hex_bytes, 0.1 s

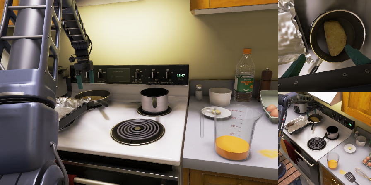R -301 262 1037, 0 100 0, 27 0 96, 110. Camera 394, -2 30 95, 100 5 0

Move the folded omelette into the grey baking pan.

7F8834833800800800174
